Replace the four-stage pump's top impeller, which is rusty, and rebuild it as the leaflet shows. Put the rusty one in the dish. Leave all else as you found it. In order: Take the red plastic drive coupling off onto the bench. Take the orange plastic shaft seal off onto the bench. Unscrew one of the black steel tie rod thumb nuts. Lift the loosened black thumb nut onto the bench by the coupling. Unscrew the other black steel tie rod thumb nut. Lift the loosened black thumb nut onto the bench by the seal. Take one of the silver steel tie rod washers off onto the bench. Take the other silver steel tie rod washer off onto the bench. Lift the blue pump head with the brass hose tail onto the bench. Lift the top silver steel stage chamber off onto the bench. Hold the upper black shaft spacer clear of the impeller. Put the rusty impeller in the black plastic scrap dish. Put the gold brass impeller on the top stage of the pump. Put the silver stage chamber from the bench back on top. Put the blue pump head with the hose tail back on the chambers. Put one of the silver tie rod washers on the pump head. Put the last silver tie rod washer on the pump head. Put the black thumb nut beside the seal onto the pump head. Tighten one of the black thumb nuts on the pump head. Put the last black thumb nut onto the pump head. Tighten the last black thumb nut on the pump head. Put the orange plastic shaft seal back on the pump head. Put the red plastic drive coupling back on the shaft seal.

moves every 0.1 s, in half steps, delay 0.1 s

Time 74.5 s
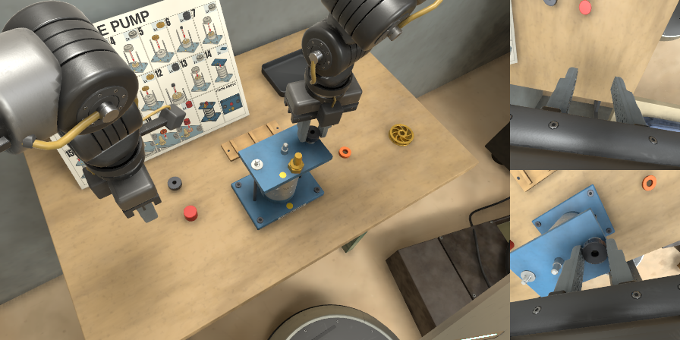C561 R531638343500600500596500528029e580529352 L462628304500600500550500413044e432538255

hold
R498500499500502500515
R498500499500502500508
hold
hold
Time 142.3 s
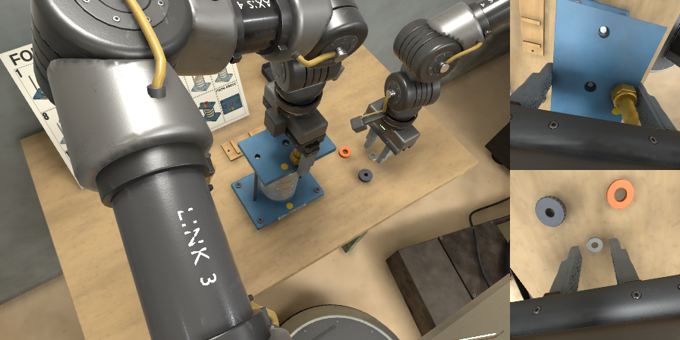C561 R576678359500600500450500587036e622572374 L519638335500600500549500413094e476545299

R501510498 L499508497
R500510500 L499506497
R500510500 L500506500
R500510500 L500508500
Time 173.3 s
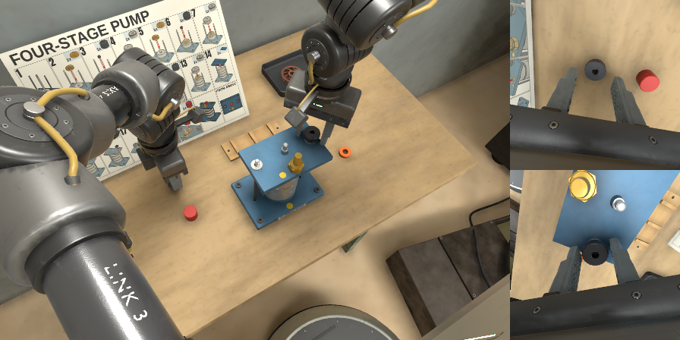C561 R531639343500600500405500530037e583538358 L462671339500600500549500413044e452568288

R500500500500392500500e492478487
R501500498500392500500
R500498500500392500500
R500500500500392500500e493480485
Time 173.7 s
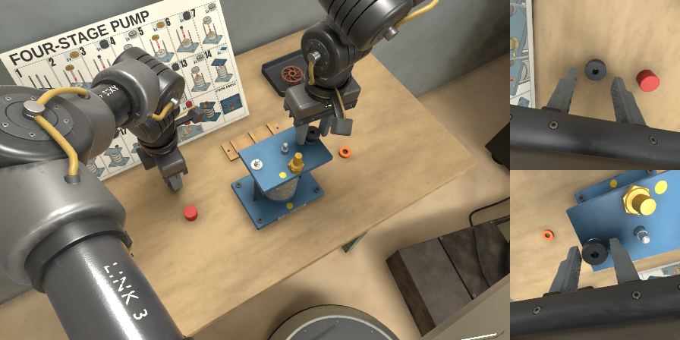C561 R531638343500600500417500444037e581533355 L462671339500600500549500413044e452568288

R500500500500392500500
R501500498500394500500
R501500498500392500500
R500498500499392502500e504504505
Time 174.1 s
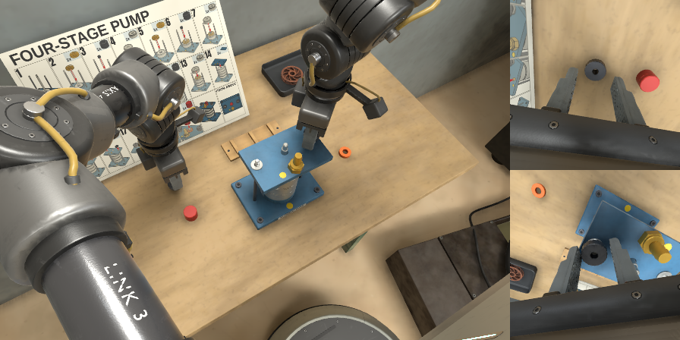C561 R531639343500600500473500404037e580530352 L462671339500600500549500413044e452568288

R500498500500392500500
R501500503500394500500e502506504
R500500500500394500500
R500500500500394500500e502502501
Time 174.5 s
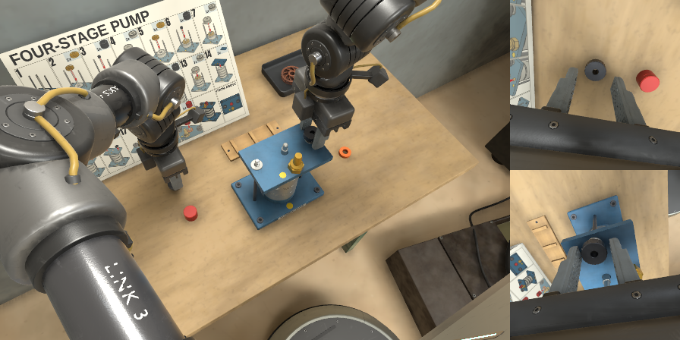C561 R531638343500600500550500413037e580530353 L462672339500600500549500413044e452568288

R500500500500392500500e502504504
R500500500500392500500
R500500500500402500500
R501500498500442500500
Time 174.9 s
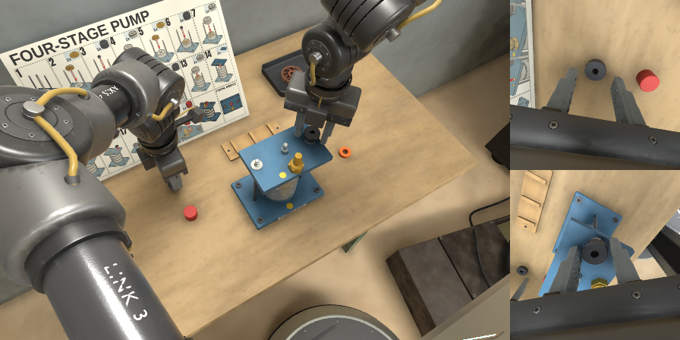C561 R531638343500600500597500475037e580530353 L462671339500600500549500413044e452568288

R501500498500480500500
R500498500
hold
hold
R500500500500500500481
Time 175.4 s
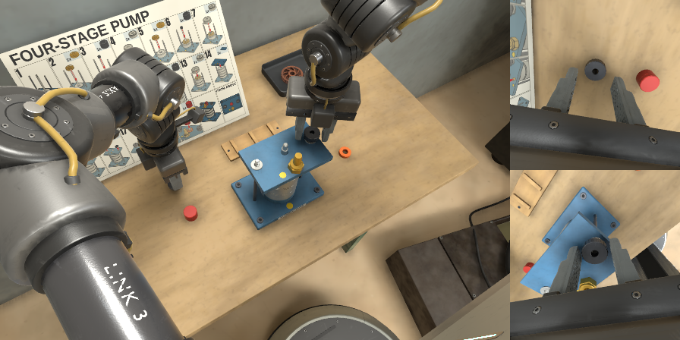C561 R531638343500600500600500492037e579529352 L462671339500600500549500413044e452568288

hold
hold
hold
hold
R500500500500528500500
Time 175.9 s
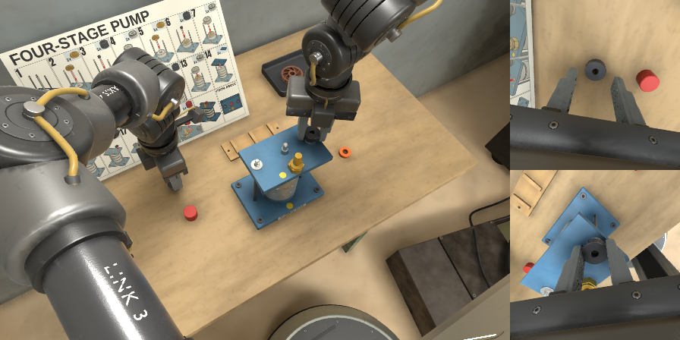C561 R531638343500600500600500492028e579529352 L462671339500600500549500413044e452568288

R500500500500572500500
R500500500500600500500
R500500500500606500500
R501500498500606500500
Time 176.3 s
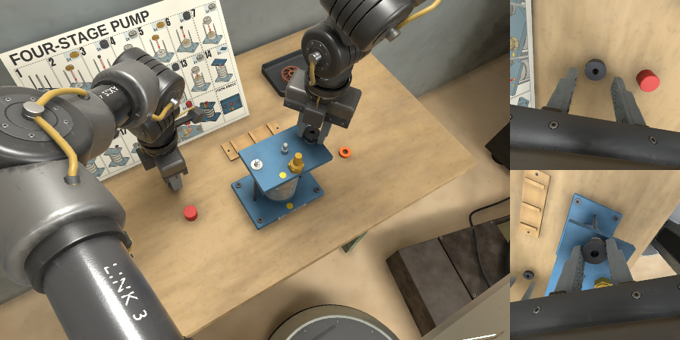C561 R531638343500600500587500450028e580531354 L462671339500600500549500413044e452568288

R501500498500608500500e507516512
R501500498500608500500
R501500498500608500500
R501500498500608500500
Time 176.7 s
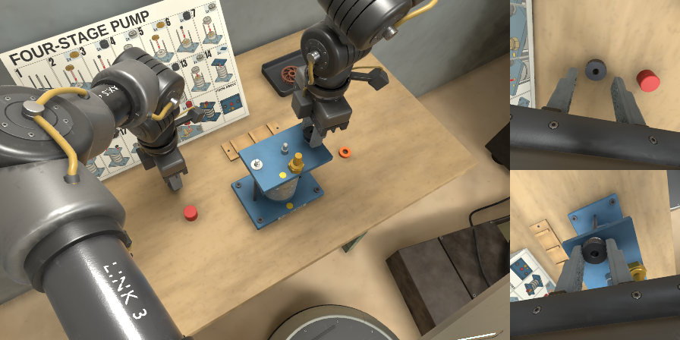C561 R531638343500600500525500403028e582535356 L462671339500600500549500413044e452568288

R501500498500608500500
R501500498500608500500e506516509
R501500498500608500500
R502500497500608500500
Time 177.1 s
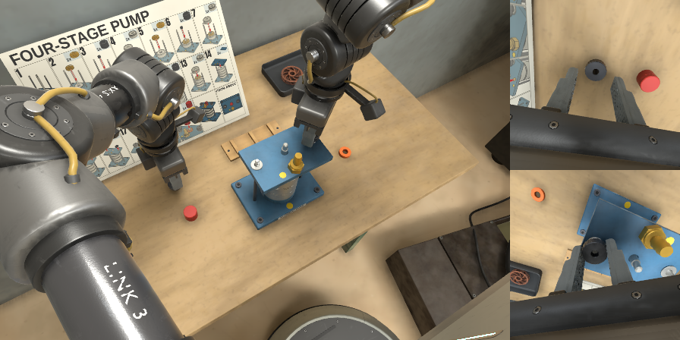C561 R531638343500600500448500415028e583540359 L462672339500600500549500413044e452568288

R502500497500608500500
R501500496500608500500e503516507
R501500496500608500500
R501500496500608500500
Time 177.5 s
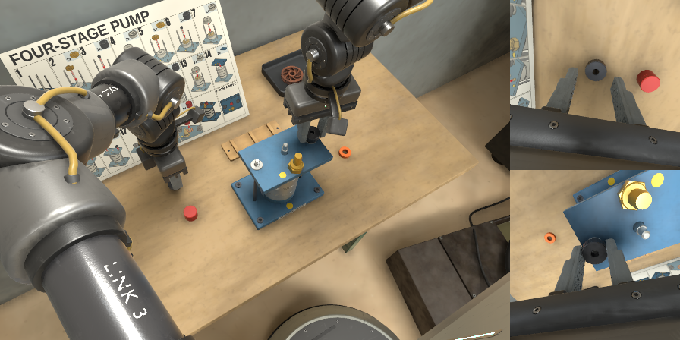C561 R531638343500600500402500478028e584544361 L462672339500600500549500413044e452568288

R501500496500606500500e500500500
R499500497500606500500e499492497
R499500497500608500500
R499500497500608500500e500500500
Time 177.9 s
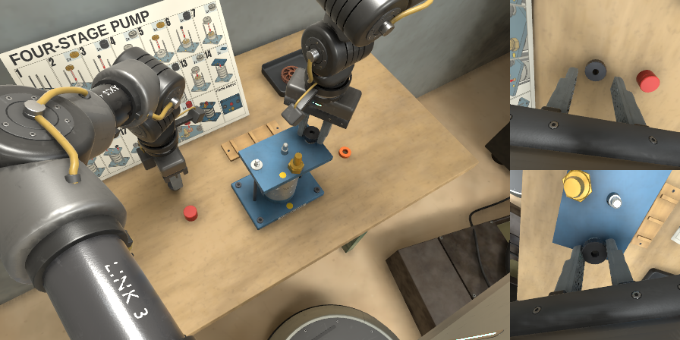C561 R531638343500600500422500563028e585546361 L463672339500600500549500413044e452568288

R499500497500608500500e498496499
R499500497500608500500
R499500497500608500500e498498499
R499500497500608500500e498492496
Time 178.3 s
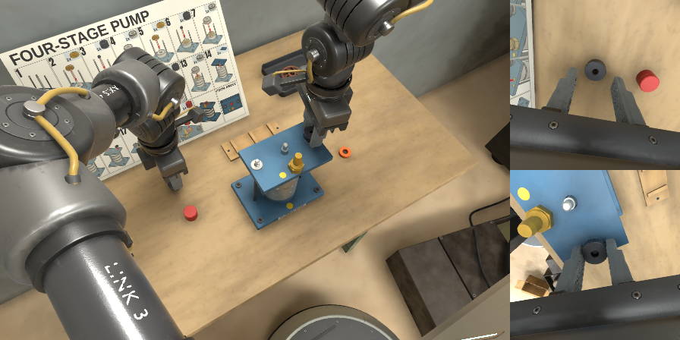C561 R532639343500600500491500600028e585546361 L462671339500600500549500413044e452568288

R498500499500608500500
R498500499500580500500
R498500499500536500500
hold
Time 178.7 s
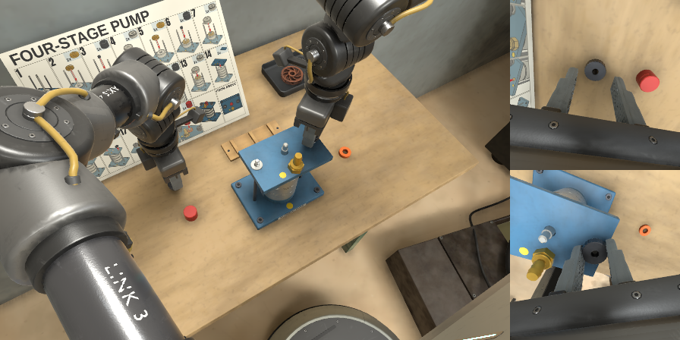C561 R532639343500600500551500586028e585547362 L463671339500600500549500413044e452568288

hold
R498500499500500500515
R498500499500500500509
hold
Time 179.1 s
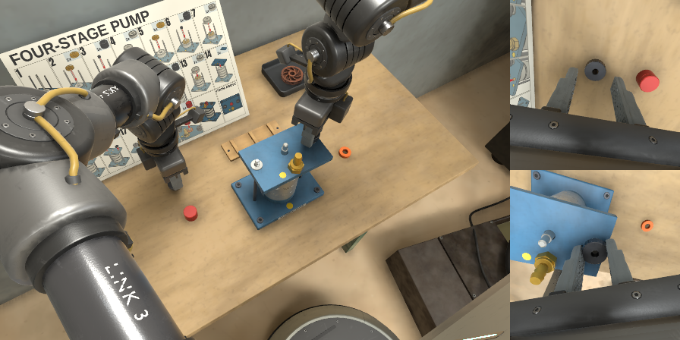C561 R531639343500600500555500584032e585547362 L463671339500600500549500413044e452568288

hold
hold
hold
R502500501502490501500
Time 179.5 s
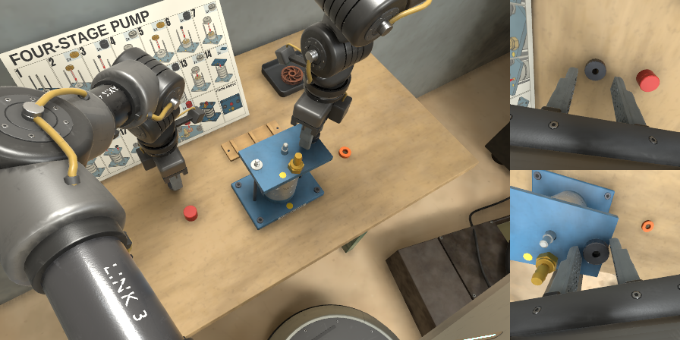C561 R531639343500600500554500584037e585547362 L462671339500600500549500413044e452568288

R500500500500452500500e498486496
R500500500500412500500
R499498497500394500500
R501500498500394500500
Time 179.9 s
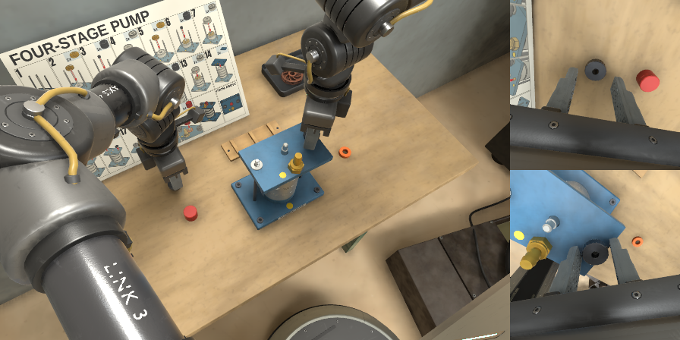C561 R531639343500600500513500599037e584545361 L462671339500600500549500413044e452568288

R500500500500392500500e495476489
R500500500500392500500
R500498500500392500500
R500498500500394500500
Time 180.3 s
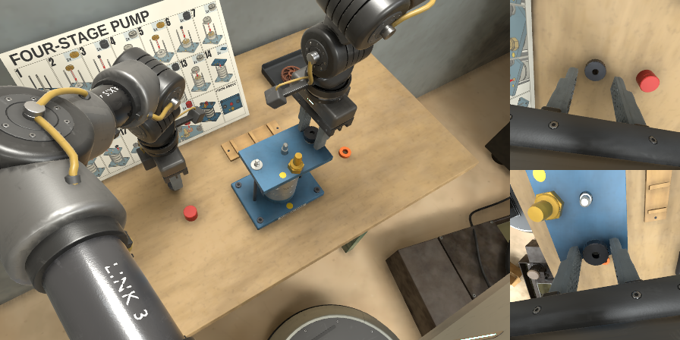C561 R531639343500600500438500579037e583541359 L462671339500600500549500413044e452568288

R500498500500392500500e495476489
R500500500500394500500
R500500500500392500500
R500500500500392500500e495478487
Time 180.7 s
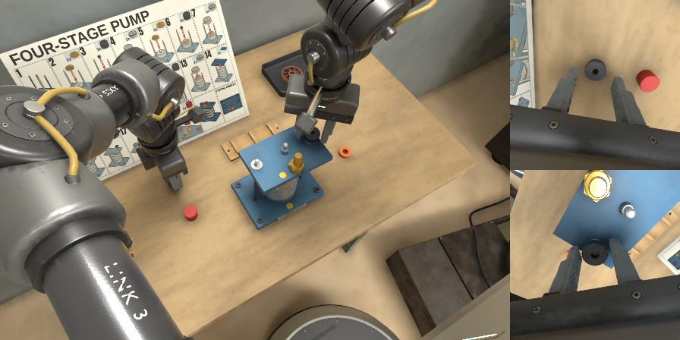C561 R531639343500600500400500501037e582536357 L462671339500600500549500413044e452568288

R500500500500392500500
R500498500500392500500
R501498498500392500500
R503500499500392500500e495478487
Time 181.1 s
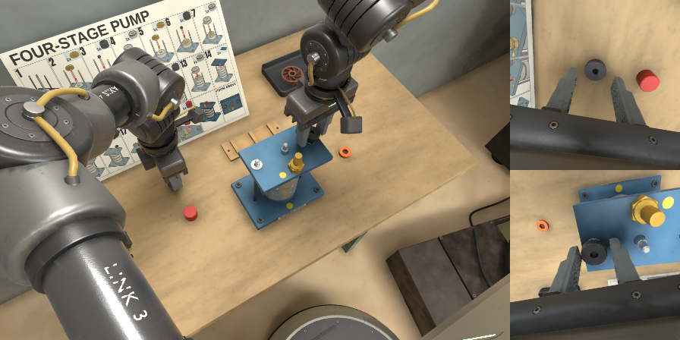C561 R531639343500600500423501436037e581533354 L462671339500600500549500413044e452568288

R500500500500392500500e498492496
R500500500500392500500
R500500500500392500500e501496498
R500500500500392500500e502502501
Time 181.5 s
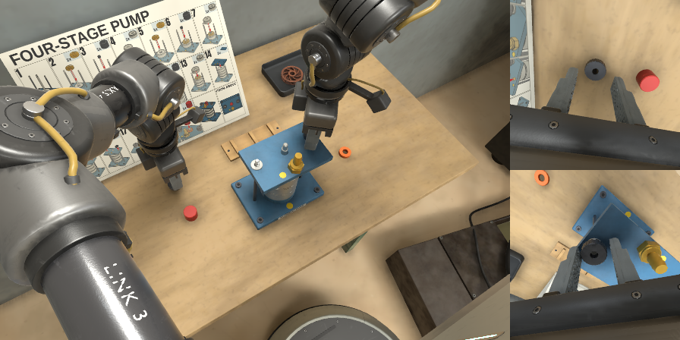C561 R531639343500600501502501400037e580530353 L462672339500600500549500413044e452568288

R500500500498392499500
R500500500498392499500e502504504
R500498500500394500500
R500500500500392500500e501496498
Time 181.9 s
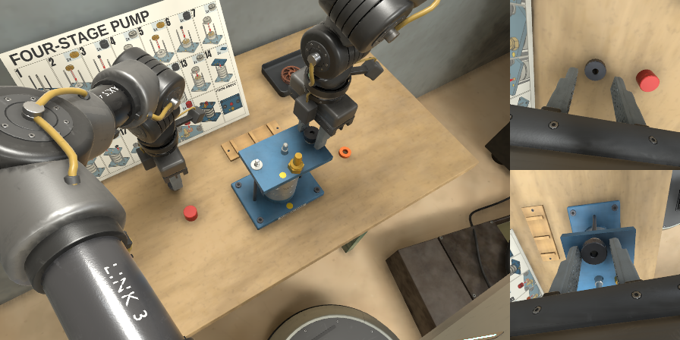C561 R531639343500600500566500425037e580530353 L462671339500600500549500413044e452568288

R500500500500392500500e502500501
R500500500500402500500
R500500500500442500500
R500500500500480500500
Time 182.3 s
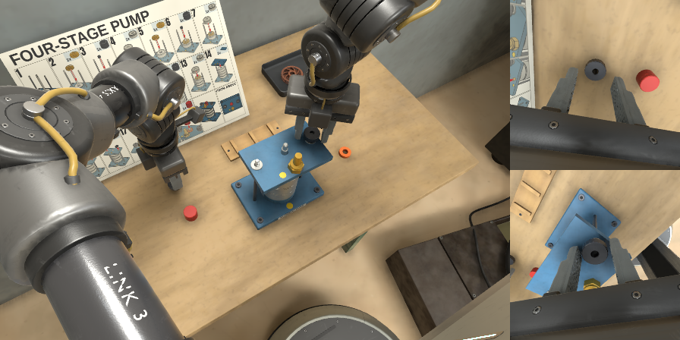C561 R531639343500600500599500488037e580530353 L462671339500600500549500413044e452568288

hold
hold
R500500500500500500481
hold
hold
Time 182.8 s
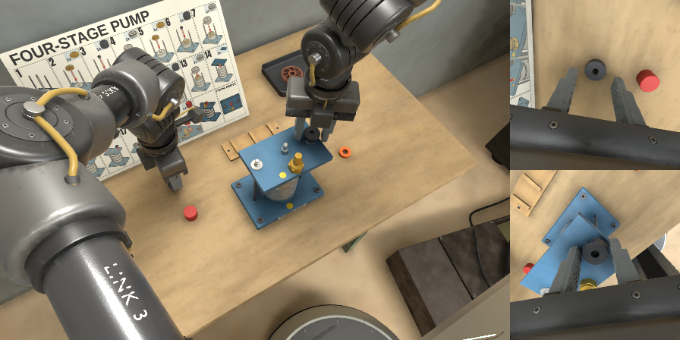C561 R531639343500600500600500492035e579530352 L462671339500600500549500413044e452568288

hold
R500498500500510500500
R500500500500550500500
R500500500500588500500
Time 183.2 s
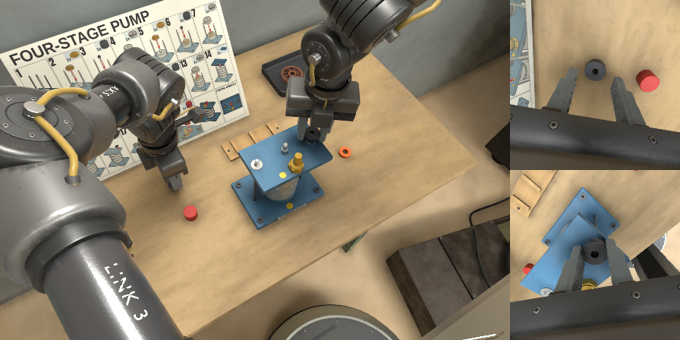C561 R531639343500600500599500490028e579530352 L462671339500600500549500413044e452568288

R501500498500604500500
R501500498500608500500
R501500498499608502500
R501500498500608500500e508516513
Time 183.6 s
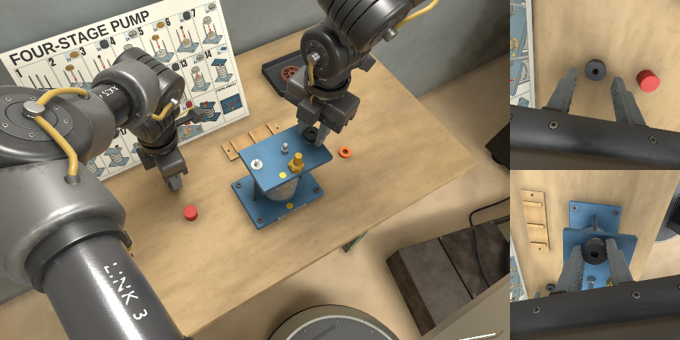C561 R531639343501600500569500427028e581534355 L462672339500600500549500413044e452568288

R501500498500608500500
R501500498500608500500
R501500498500608500500
R501500498500608500500
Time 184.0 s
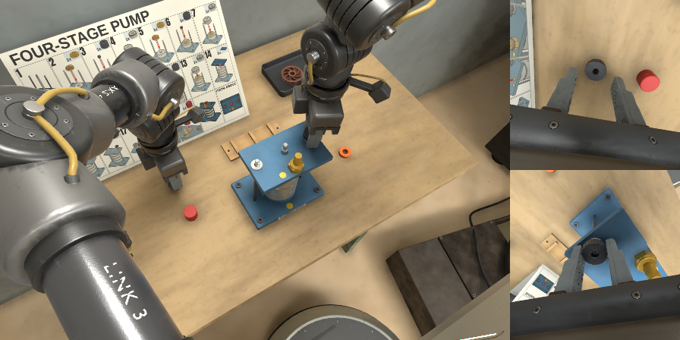C561 R531639343500600500495500400028e583538358 L462672339500600500549500413044e452568288

R501500498500608500500e503516507
R501500498500606500500
R501500498500608500500
R501500498500608500500
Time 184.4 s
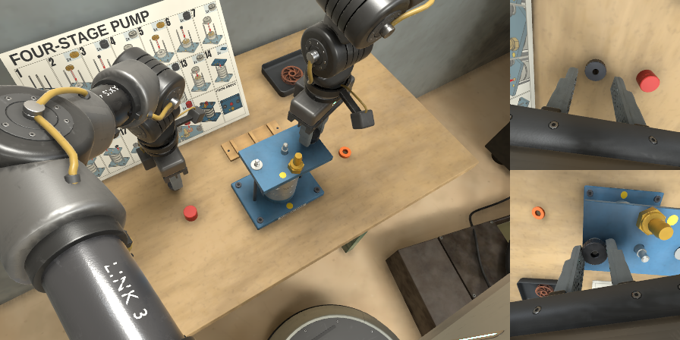C561 R531639343500600500425500434028e584542360 L462671339500600500549500413044e452568288

R499500497500608500500
R499500497500608500500e501512503
R499500497500608500500e498492496
R499500497500606500500
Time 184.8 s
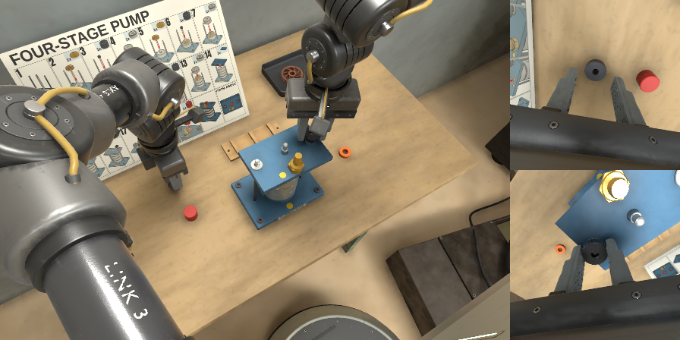C561 R531639343500600500402500519028e584546361 L463672339500600500549500413044e452568288

R499500497500606500500e501506503
R499500497500608500500e498496499
R499500497500608500500e499492497
R499500497500608500500
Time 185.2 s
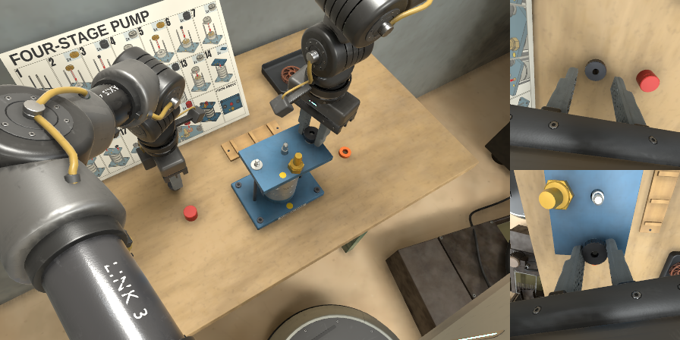C561 R531639343500600500436500577028e584546361 L463671339500600500549500413044e452568288

R499500497500608500500e500498500
R499500497500608500500
R499500497500608500500e502508504
R499500497500598500500
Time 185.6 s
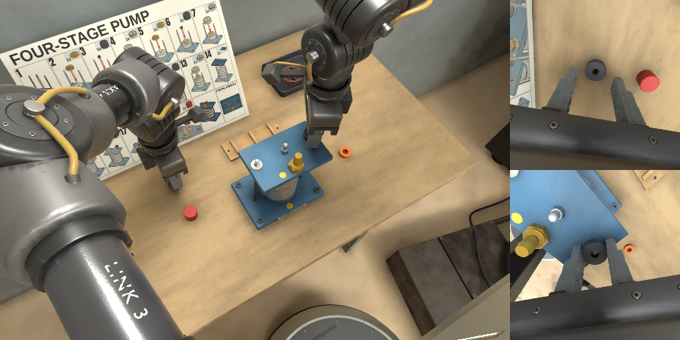C561 R531639343500600500511500599028e584546361 L463671339500600500549500413044e452568288

R498500499500560500500
hold
hold
hold
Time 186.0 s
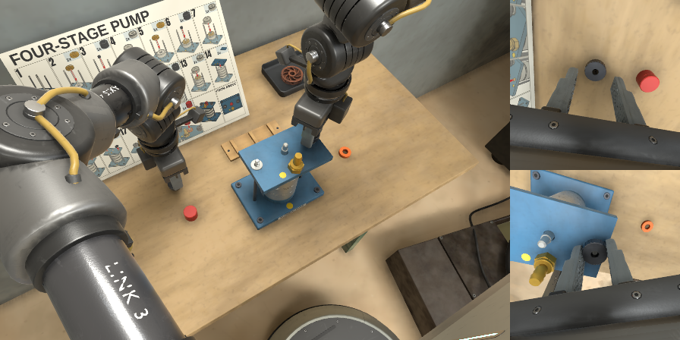C561 R531639343500600500554500584028e585548362 L463671339500600500549500413044e452568288

R498498499502500501515
R498498499502500501509
hold
hold
R500500500500490500500
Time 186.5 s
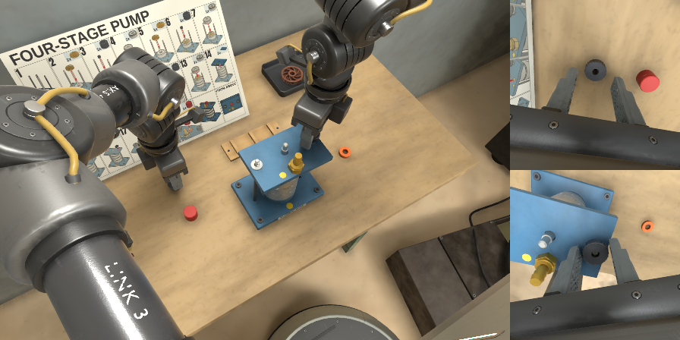C561 R531639343500600500555500584037e585548362 L462671339500600500549500413044e452568288

R502500501500450500500
R502500501500412500500e497482493
R502500501500396500500
R501500498500394500500
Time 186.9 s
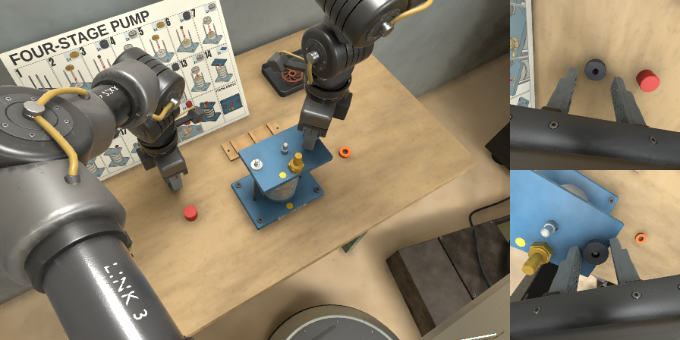C561 R531639343500600500523500597037e585546362 L462672339500600500549500413044e452568288

R499498497500392500500e494478491
R500500500500392500500
R500500500500392500500
R500500500500394500500e493478488
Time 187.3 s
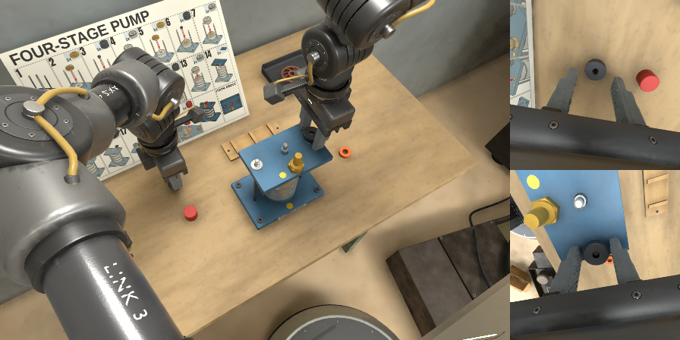C561 R531639343500600500439500579037e584541360 L462671339500600500549500413044e452568288

R500498500500392500500
R500498500500392500500
R501500498500392500500
R500500500500394500500e492478487
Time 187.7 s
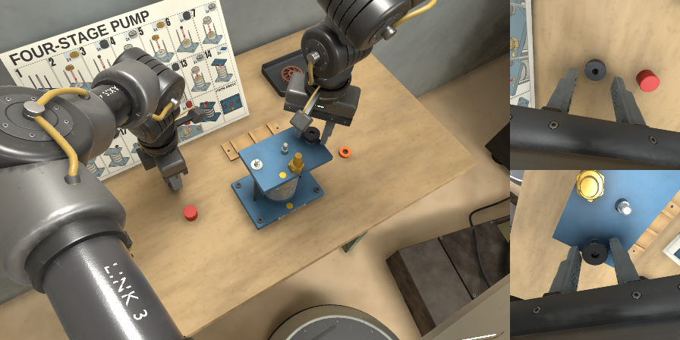C561 R531639343500600500401500510037e582537357 L462671339500600500549500413044e452568288

R502500501500394500500
R502500501500392500500
R500498500500390500500
R498498499500392500500e491480484
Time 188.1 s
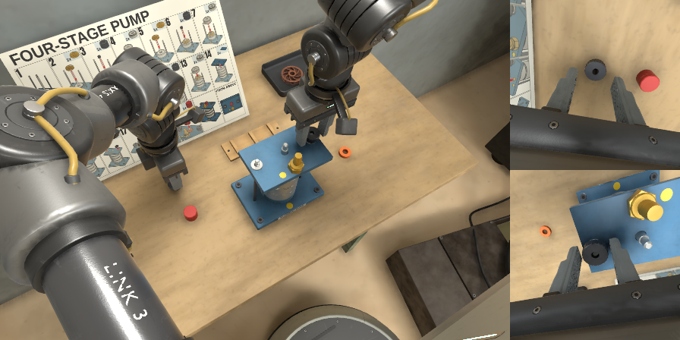C561 R531639343500600500423500436037e581533355 L462671339500600500549500413044e452568288

R501500498500394500500
R501500498500392500500e499496497
R500500500499392502500
R501500503499392502500e502500501
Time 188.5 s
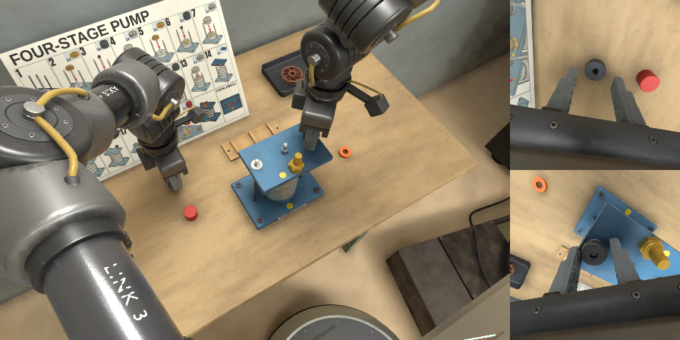C561 R531639343501600500483500402037e580531353 L462671339500600500549500413044e452568288

R500500500500392500500e500498500
R500500500500392500500e498500499
R498498499500394500500e502502501
R500498500500392500500
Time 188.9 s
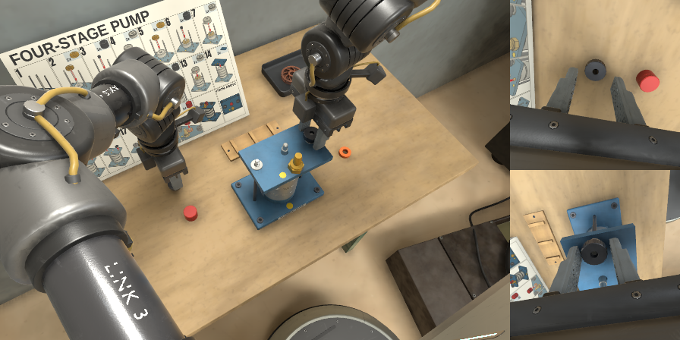C561 R531639343500600500559500419037e580531353 L462671339500600500549500413044e452568288

R500500500500392500500e500500500
R500500500500402500500e501502503
R500500500500440500500
hold
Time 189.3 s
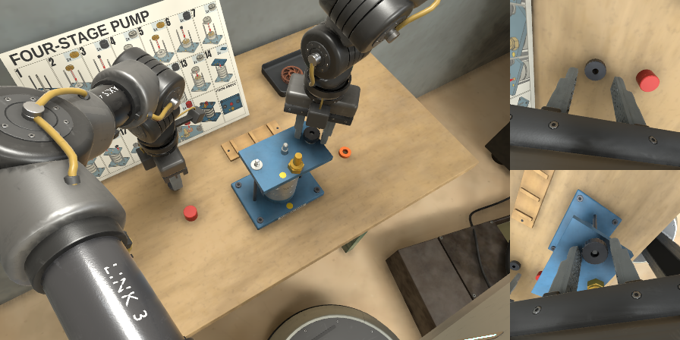C561 R531639343500600500599500488037e580531353 L462671339500600500549500413044e452568288

R501500498500498500500
hold
R500500500500500500481
hold
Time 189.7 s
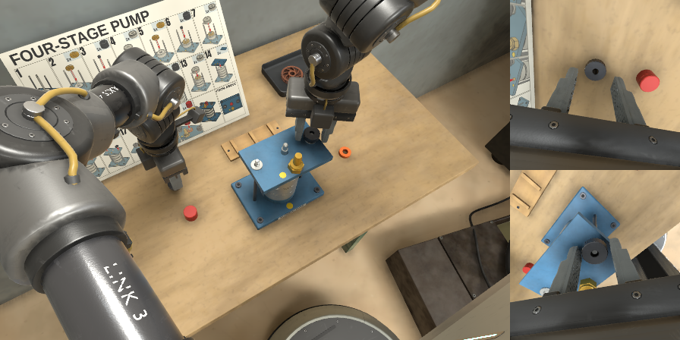C561 R531639343500600500600500492037e580531353 L462671339500600500549500413044e452568288

hold
hold
hold
hold
R500500500500510500500 L500502500
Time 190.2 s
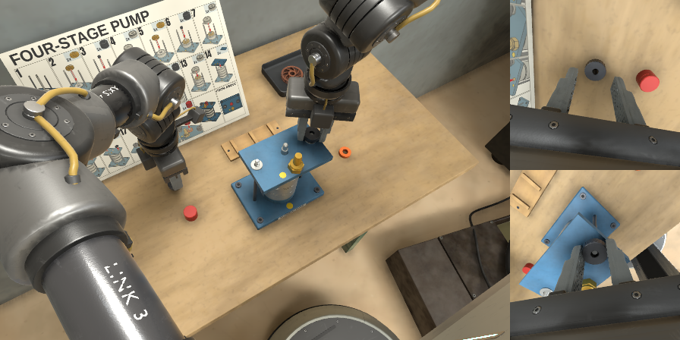C561 R531639343500600500600500492028e580531353 L463671339500600500549500413044e452568288

R500500500500550500500 L500510500
R500500500500588500500 L500520500
R500500500500604500500 L501530498
R500500500500606500500 L501534498
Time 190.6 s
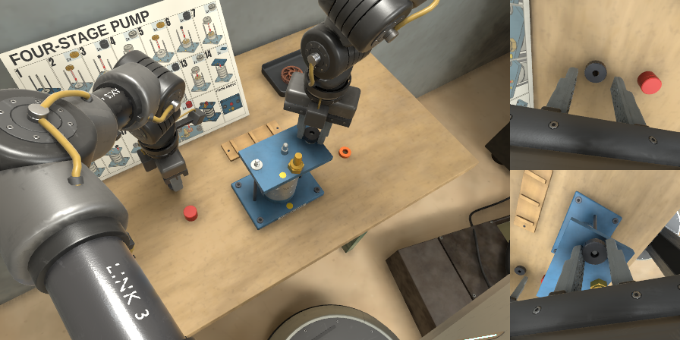C561 R531639343500600500591500459028e581533354 L462674339500600500549500413044e452570288

R501500498500606500500 L500528500
R501500498500608500500e508516510 L500520500
R501500498500608500500 L500510500
R501500498500608500500
